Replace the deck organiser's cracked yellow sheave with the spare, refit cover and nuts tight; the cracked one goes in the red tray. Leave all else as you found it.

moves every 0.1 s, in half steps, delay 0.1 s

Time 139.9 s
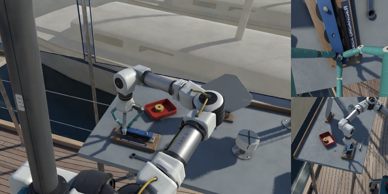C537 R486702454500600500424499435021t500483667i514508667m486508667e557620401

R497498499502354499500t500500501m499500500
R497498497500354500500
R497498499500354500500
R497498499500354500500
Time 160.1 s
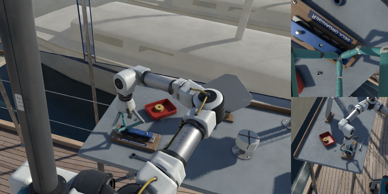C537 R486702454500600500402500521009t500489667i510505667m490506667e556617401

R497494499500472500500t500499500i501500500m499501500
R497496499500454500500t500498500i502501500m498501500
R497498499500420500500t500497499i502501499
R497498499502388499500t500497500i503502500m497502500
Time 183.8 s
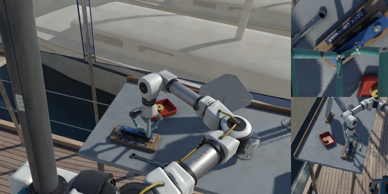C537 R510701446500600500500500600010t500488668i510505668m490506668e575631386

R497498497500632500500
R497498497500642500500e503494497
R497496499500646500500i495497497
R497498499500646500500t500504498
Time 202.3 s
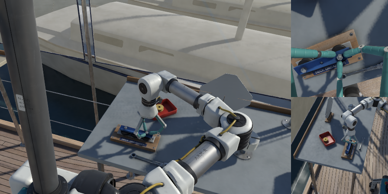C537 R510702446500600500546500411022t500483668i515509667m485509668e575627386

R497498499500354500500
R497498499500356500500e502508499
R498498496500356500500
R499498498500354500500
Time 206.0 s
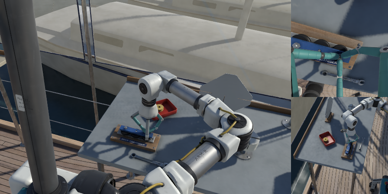C537 R510702446500600500580500440007t500492665i509506667m491506667e575628385

R497500499500644500500
R497500499500644500500e501492497
R497500499500644500500
R497500499499644498500
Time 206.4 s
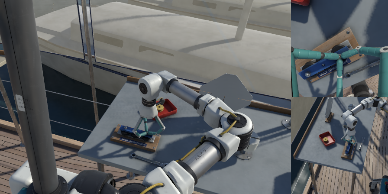C537 R510702446500600500500500400007t500492665i509506667m491506667e575627385

R497500499499644498500
R497500499500644500500e499492498
R497500499500644500500
R497500499500646500500
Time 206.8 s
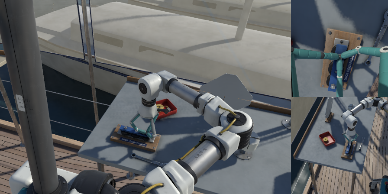C537 R510702446500600500426500432007t500492665i509505667m491506667e575625385

R497500499500646500500
R497500499500638500500e501492497
R497500499500598500500
hold
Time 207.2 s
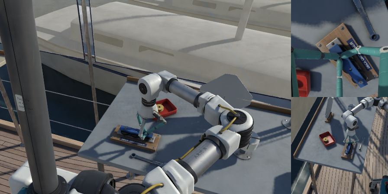C537 R510702446500600501400500503007t500492665i510505667m491506667e575623385

R497500499498518501500
hold
hold
hold
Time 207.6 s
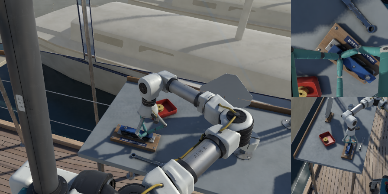C537 R510702446500600500401500511008t500491666i510505667m491506667e574623385

Rt500501500i497499499m502498499
R497498497t500501500i499500500m501500500
R497496497t500499500i501500500m499501500
R497494497t500498500i502501500m498501500
Rt500497500i503502500m497501500
Rt500496500i503502500m497502500
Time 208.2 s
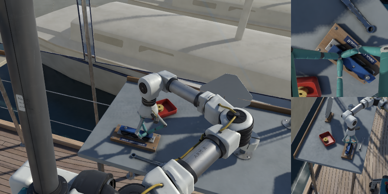C537 R510702446500600500401500511012t500489666i512506668m490507667e574623385

Rt500495501i503503500m496502500
Rt500495501
hold
Rt500498501m499500500
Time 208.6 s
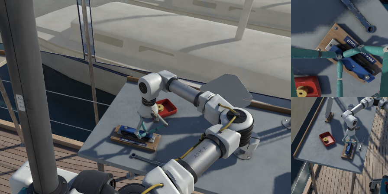C537 R510701446500600500401500511021t500483667i515508668m486509667e574623385

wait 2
R497478499t500497500i502501500m498501500
R499462498500494500500
R500454491500464500500t500498500m498501500
R501464482500430500500m499500500
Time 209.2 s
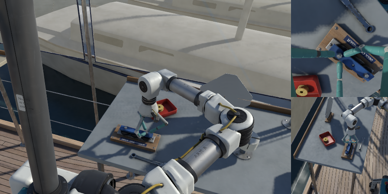C537 R510698446500600500400500509026t500480667i517509668m484510668e575621385

R500478476498400501500
R502490475498386501500e513506485
R503496472498380501500
R503498472499380503500
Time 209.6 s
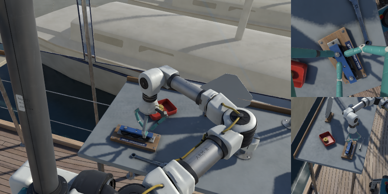C537 R511695443499600499407499464026t500480667i517509668m483510668e576622383

R503498472499380503500
R503500472497380503500
R503500472499378503500
R503498472500378504500e514512483
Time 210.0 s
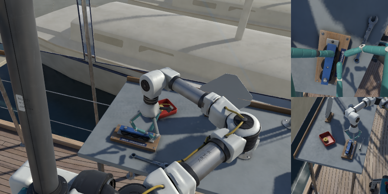C537 R512695438499600497459497409026t500480667i517509668m483510668e578625380

R502498471500378504500e512510483
R503498472498378505500e514510483
R501498473498378505500e513516485
R501498473499378507500e514514483
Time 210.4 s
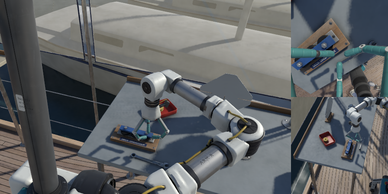C537 R513695433499600496528497404026t500480667i517509668m483510668e580626378

R503498472501380506500
R503498472501380506500
R503498472501380506500
R501498473500378509500
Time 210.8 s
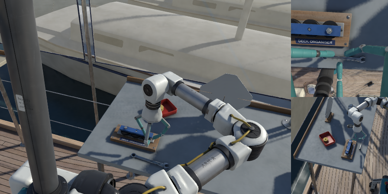C537 R513695429498600495583499445026t500480667i517509668m483510668e582628375

R503498472500378509500e513514481
R502498471500378509500e513514481
R503500472501380508500e511510482
R501500473501380508500e513516481
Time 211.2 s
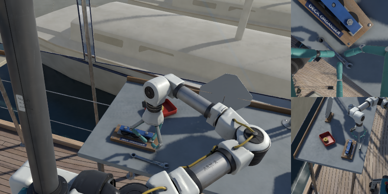C537 R514695425497600493599503511026t500480667i517509668m483510668e584630373

R503504472501380511500e514516478
R503510472501380511500e514522478
R503528472501384511500e512524479
R501546478501396508500
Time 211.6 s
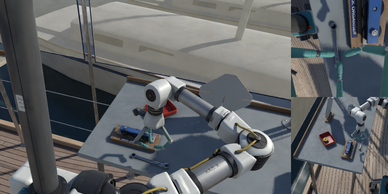C537 R515696420497600492569508572026t500480667i517509668m483510668e586633370

R500560485501428506500
R498564490
R498546496
hold
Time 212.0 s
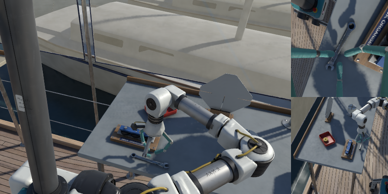C537 R515705418497600491536510593026t500480667i517509668m483510668e587637369

hold
hold
hold
R497512499500496500500
R496524500500494500500
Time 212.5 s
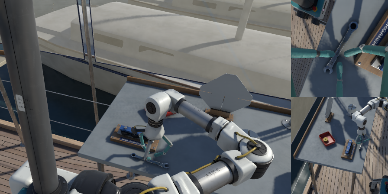C537 R515708418496600491535510593026t500480667i517509668m483510668e587639369

R496530500
R496526502500496500500
R496520502
R497518499
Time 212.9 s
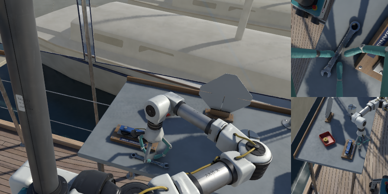C537 R515713418497599490532510594026t500480667i517509668m483510668e586641369

hold
hold
R497500499
R497500499
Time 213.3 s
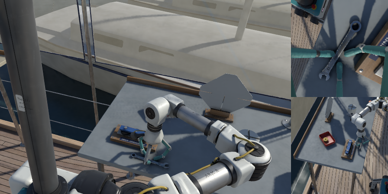C537 R515715418497600491532510594026t500480667i517509667m483509667e586642369

hold
Ri500501500
Rt500505500i496498500m504498500
hold
Rt500499500i496498500
Rt500497500i496498500m504498500
Ri496498500
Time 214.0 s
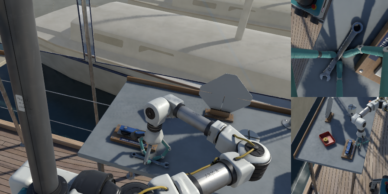C537 R515715418497599491532510594019t500482667i513508667m487508667e586642369

Ri496498500m504498500
Ri496498501m504498501
Ri496498501m504498501
Ri496497500m504498500
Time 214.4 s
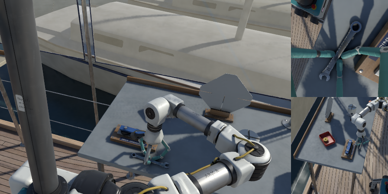C537 R515715418497599491532510594013t500481667i508505667m492505667e586642369

Ri496497500m504497500
Ri496497500m504497500
Rt500503499i498498499m502498499
Rt500505498i496498497m504498497
Rt500505498i495498497m505498497
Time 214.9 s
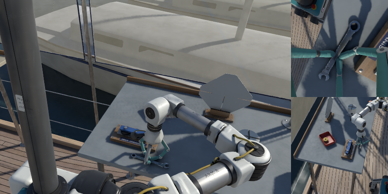C537 R515715418497599491532510594007t500482667i505502668m494503667e586642369

Ri495498497
hold
Rt500503499i494497497m506497497
Rt500504498i493497496m506497496
Rt500505498i493496496m507496496
Ri492496495m508496495
R497498499t500506498i491496495
R497490499t500507497i490495494m509495494
R497480499
R498464501496500502500t500508496i490494493m510494493
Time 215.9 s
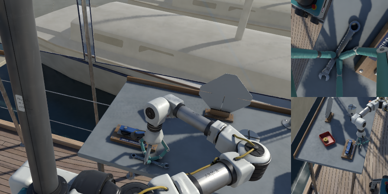C537 R515715418497599490532510594005t500484666i504503667m495503667e586642369

R498446501488500503500t500509495i489494493m511494493
R494420507479498507500m512494493e487472524
R486404513471494509500t500510495i488494493m512493493
R455418527472484506500t500511494i487493492m513493492
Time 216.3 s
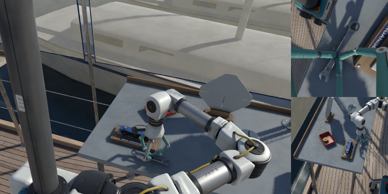C537 R515705418494598483531518593004t500484666i504502666m496502666e585637373

R420448541477472502500m514493492
R392478552484462499500t500512493i486492491m514492491e401486626
R381492556488460497500e392468620
R379498557490458498500t500513492i484492490m516492490e381464611
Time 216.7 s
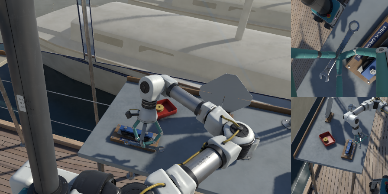C537 R503696424496595469516531594004t500484666i504501666m496502666e570634392

R381500557490458498500e373458602
R381502557489458501500t500515491i483491489m517491489e368468591
R382502558489460501500
R383502556487460501500e355486573
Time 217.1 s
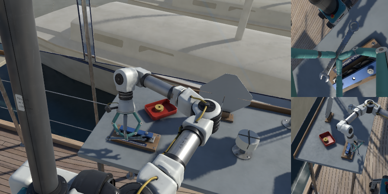C537 R484697434506593463494537593004t500484666i504501666m496502666e547628409

R388502553487462501500e354486560
R410508543490470502500e378494545
R433514532495478502500
R464524517496488502500
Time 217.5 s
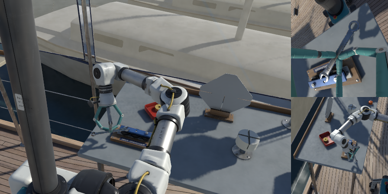C537 R466697442513590458475544586004t500484666i504501666m496502666e526627418

R485530507
R496522502
hold
hold
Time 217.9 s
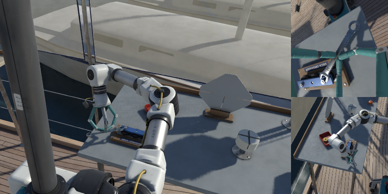C537 R464702444514589457471545584004t500484666i504501666m496502666e523629419

R499498498502500499500
hold
hold
R500498500501502502500
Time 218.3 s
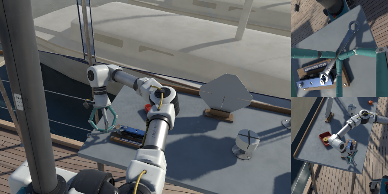C537 R464702444514590458471545585004t500484666i504501666m496502666e523629418

R503500501501504502500
R505500502501506502500
R508500503
R506498504
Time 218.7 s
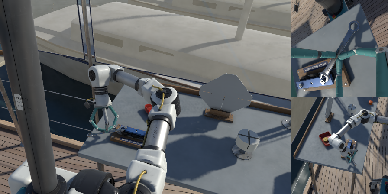C537 R465702444512590458473544586004t500484666i504501666m496502666e525630418

R509498505
R511498506
R515500509
R510500507
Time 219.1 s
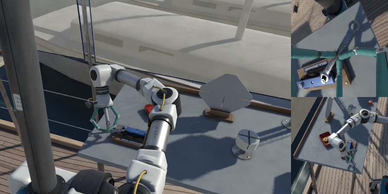C537 R466702445512590458473544586004t500484666i504501666m496502666e525630418

R507502506
hold
R503500501
R502498499
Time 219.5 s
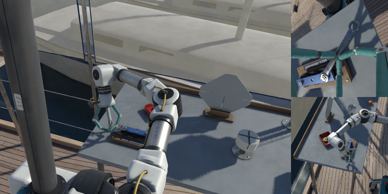C537 R468703446512590458473544586004t500484666i504501666m496502666e526630418

hold
hold
R500498504500508500500
R498498510500516500500
R498498514500522500500
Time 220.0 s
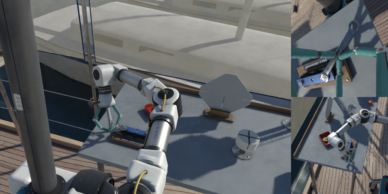C537 R468703447511590457476544587004t500484666i504501666m496502666e526630418

R499498516500526500500
R499498516501526502500
R499498516501528502500
R499498518500528500500
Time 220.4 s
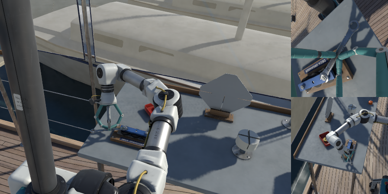C537 R467703450504590456488544589004t500484666i504501666m496502666e527631418

R502498519500530500500m517491489
R502498519500532500500
R503498521500534500500
R504498523500536500500
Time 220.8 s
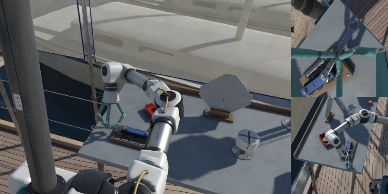C537 R467703453497590456504544590004t500484666i504501666m496501666e528633417

R505498522500536500500
R506498524500540500500
R509498524500540500500
R512498525500544500500e523502492
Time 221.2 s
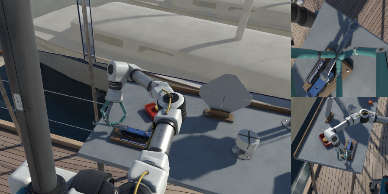C537 R467703457488590458523544587004t500484666i504501666m496501666e531634417

R512498525500544500500
R514498526502546499500
R516498526500546500500i482491488
R520498524500548500500
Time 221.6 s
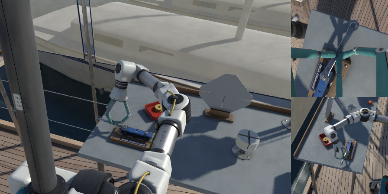C537 R468703461478590462544544578004t500484667i504501666m496501666e536634415

R522498523500550500500
R523496522500550500500
R525496522500552500500
R527498521500552500500
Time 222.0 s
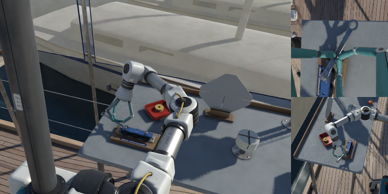C537 R471703465468590470564544563004t500483667i505500666m496501666e543635412

R528498518500550500500
R530498517500550500500
R532496516500550500500
R533496514500548500500
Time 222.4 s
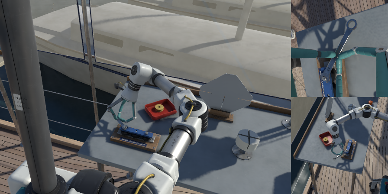C537 R474703469461590480579544543004t500483667i505500666m497501666e551635408

R534496511500548500500
R533498509500546500500e545492469
R535498508500544500500
R534496507500542500500
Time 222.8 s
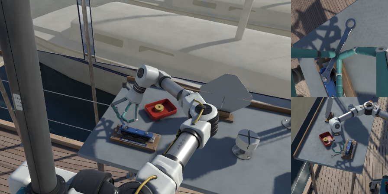C537 R478703471457590490587544522004t500482667i505500666m497500666e558634403

R533496505500542500500t500517490
R532496503500540500500
R531498501500538500500
R533498500500536500500
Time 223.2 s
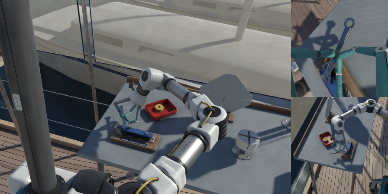C537 R481703472457590499590543503005t500481668i506499667m498499666e564633398

R536496501501534502500
R532496498501532502500
R530496498500530500500
R529496496500530500500
